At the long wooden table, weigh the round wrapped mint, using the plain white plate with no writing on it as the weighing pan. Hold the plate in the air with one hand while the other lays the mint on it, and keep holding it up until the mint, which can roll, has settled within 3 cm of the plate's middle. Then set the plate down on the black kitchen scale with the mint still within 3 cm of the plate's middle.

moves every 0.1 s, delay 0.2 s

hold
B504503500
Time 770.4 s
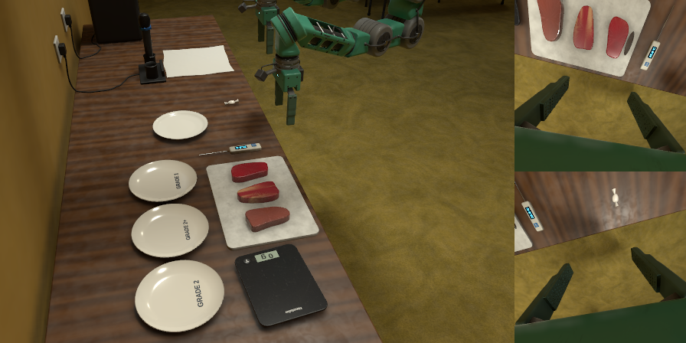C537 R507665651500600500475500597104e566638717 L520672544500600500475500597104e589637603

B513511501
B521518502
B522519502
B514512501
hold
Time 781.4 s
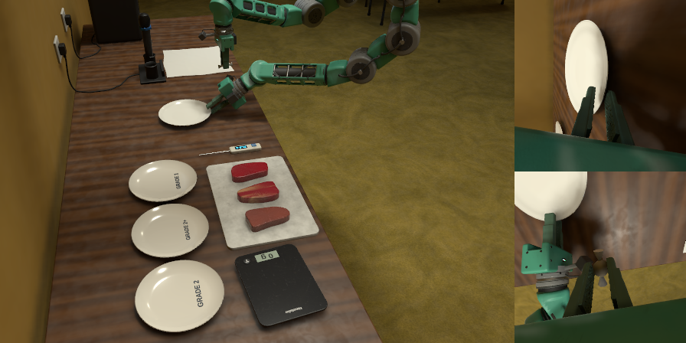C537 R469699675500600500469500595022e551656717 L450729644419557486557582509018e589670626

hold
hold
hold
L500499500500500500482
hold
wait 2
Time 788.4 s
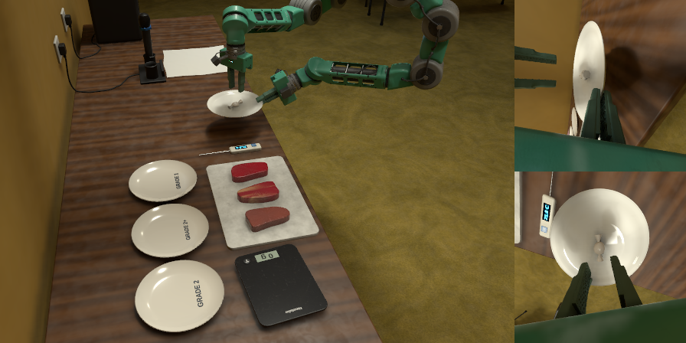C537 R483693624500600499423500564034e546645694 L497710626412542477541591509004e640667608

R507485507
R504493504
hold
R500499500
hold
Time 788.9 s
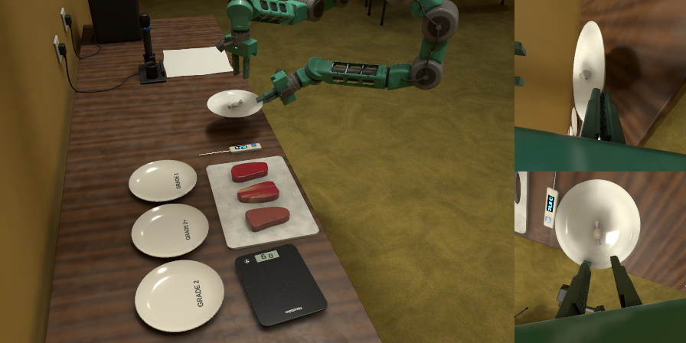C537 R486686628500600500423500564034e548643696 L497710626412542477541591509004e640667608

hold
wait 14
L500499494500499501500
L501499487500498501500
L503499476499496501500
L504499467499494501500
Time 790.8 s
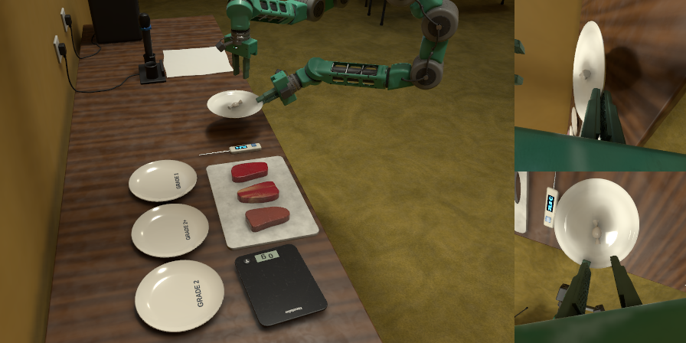C537 R486686628500600500423500564034e548643696 L497710624412542476541591509004e641667609

L505500456499492501500e510501513
L505499448500491502500e510501518
L507499442500490502500e508500522
L508498439500490501500e504498524
L508499438499490501500e498499525
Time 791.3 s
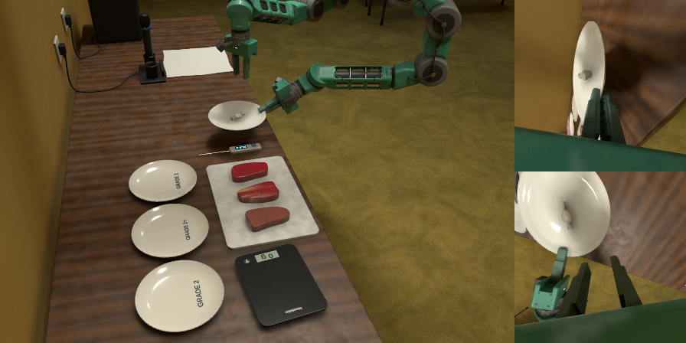C537 R486686628500600500423500564034e548644696 L500710602416542465539591514004e646666616

L507499437499489501500e493502525
L507499439499489501500
L507499438499489501500
L508499438499490501500
L508499437500489501500
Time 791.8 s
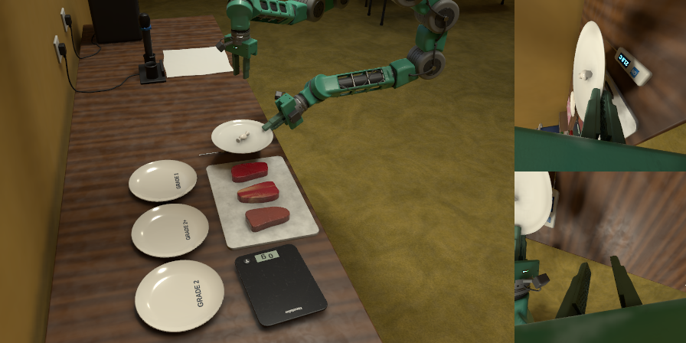C537 R486686628500600500423500564034e548643696 L504710572423542451536591521004e642667627

L508498437500489501500
L508498437499489501500
L508498438499490501500
L508499438499490501500
L508499438499490501500e469504488
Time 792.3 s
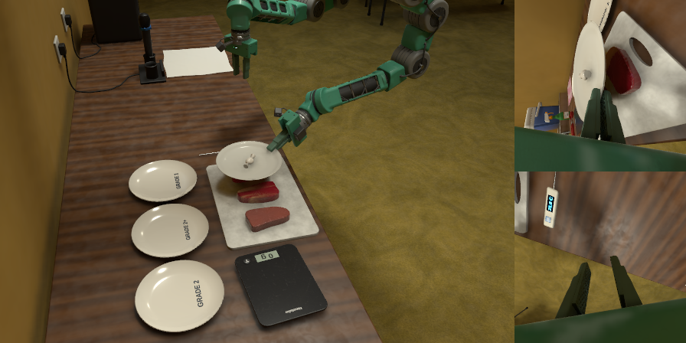C537 R486686628500600500423500564034e548643696 L508711542433542439532591527004e629669630

L507499438499489501500
L508498438499489501500
L508499439499490501500
L508499439499490500500
L508499439499490500500
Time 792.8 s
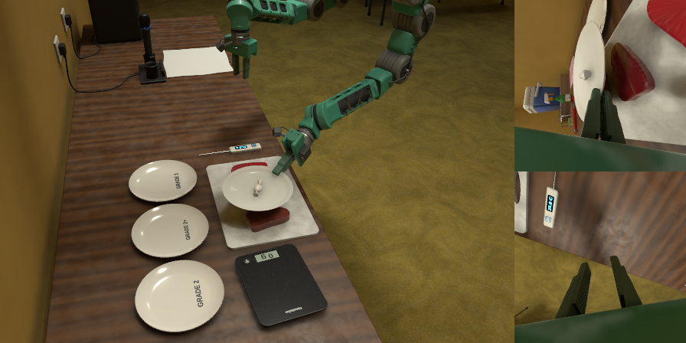C537 R486686628500600500423500564034e548643696 L513711511445542428526591532004e615672622

L507498439499490501500
L508498440499490501500
L508498440499489501500
L508498439499490501500
L507501441499491500500
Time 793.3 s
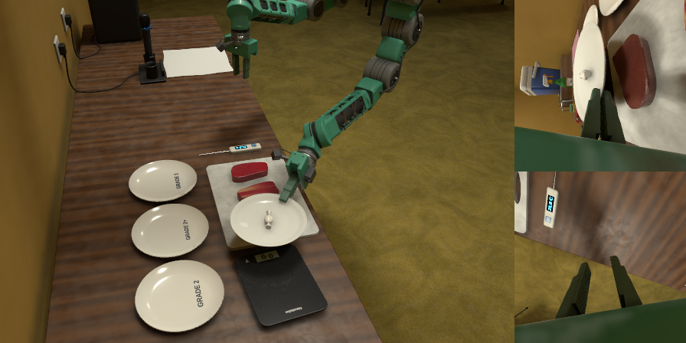C537 R486686628500600500423500564034e548643696 L518712482458542419520591537004e601672607

L506504443499493500500
L505508449
L504511457
L502515469500500500500
L501518480501500500500
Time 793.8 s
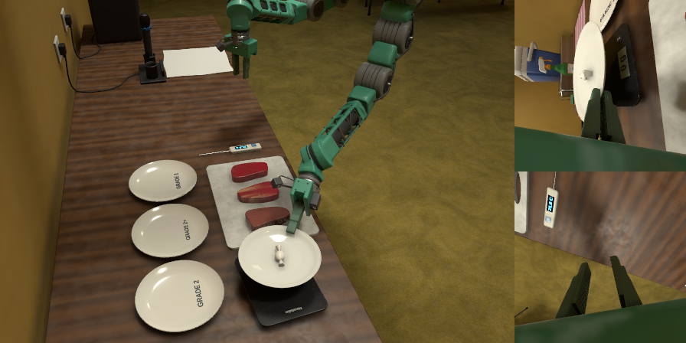C537 R486686628500600500423500564034e548643696 L521715455466542416516591538004e591666587

L499516490501500500500
L499513496501500499500
L499509499501500499500
L499507500
L500504500
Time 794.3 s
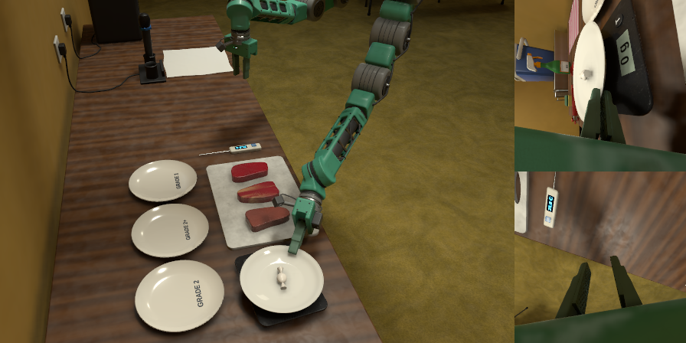C537 R486686628500600500423500564034e548643696 L522724450467545417518589541004e588663579

L500501500
hold
hold
L500499500500500499512
hold
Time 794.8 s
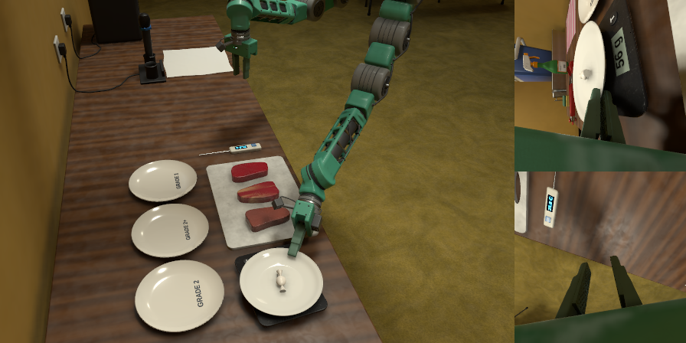C537 R486686628500600500423500564034e548643696 L522725450467545417518589542004e587663579

hold
L500500500
hold
hold
L502501503
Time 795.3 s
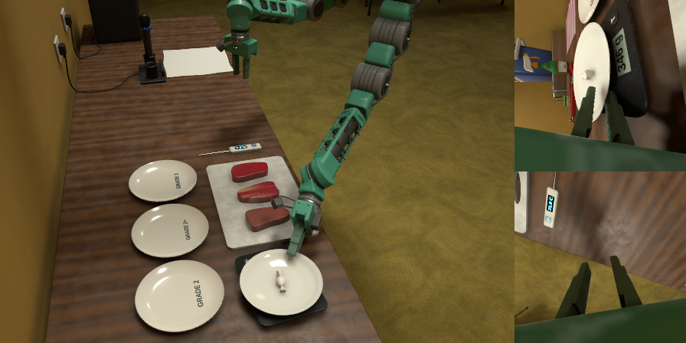C537 R486686628500600500423500564034e548643696 L522724450468545417519589542018e587663579

L504500508
L506496515
L508491521
L509480523
L510468524
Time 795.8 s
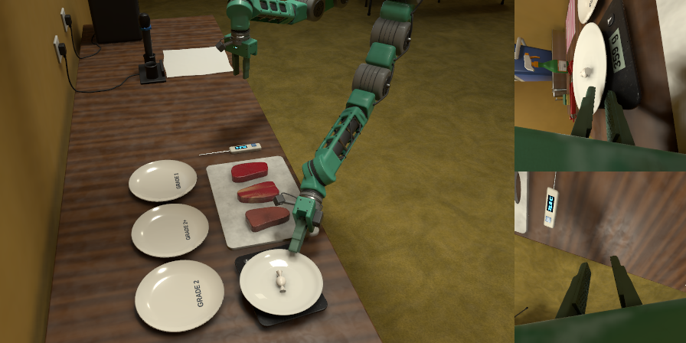C537 R486686628500600500423500564034e548643696 L524723455468546417519589542018e591666585

L510460523
L509462522
L507471519
L505479514
L503487508
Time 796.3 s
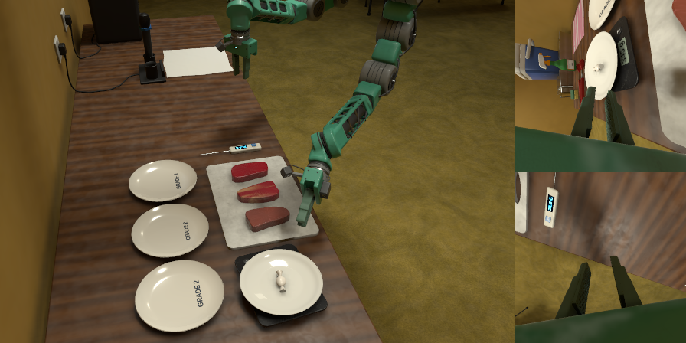C537 R486686628500600500423500564034e548643696 L528707466468546417519589542018e598669599

L501494503
hold
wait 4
L501500500
L501501500
hold
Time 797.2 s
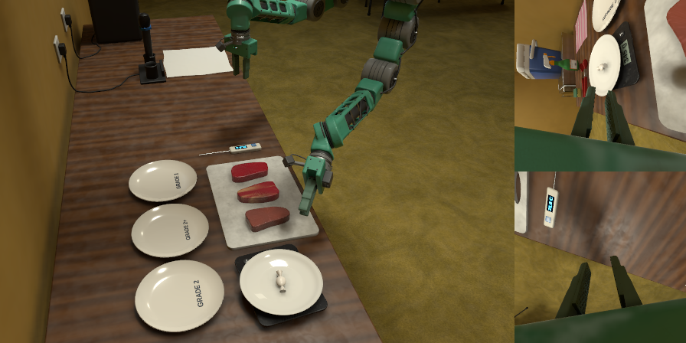C537 R486686628500600500423500564034e548643696 L529703468468546417519589542018e600669601

hold
hold
hold
hold
hold
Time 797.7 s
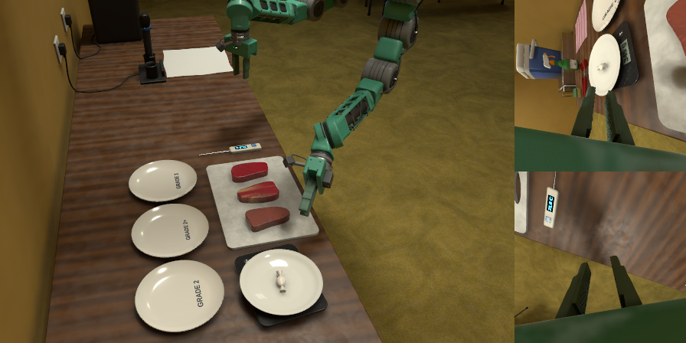C537 R486686628500600500423500564034e548643696 L529704468468546417519589542018e600669601

hold
hold
hold
hold
hold
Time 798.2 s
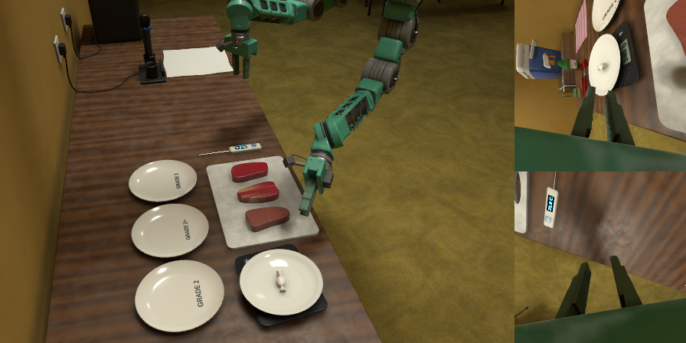C537 R486686628500600500423500564034e548643696 L529704468468546417519589542018e600669601

done
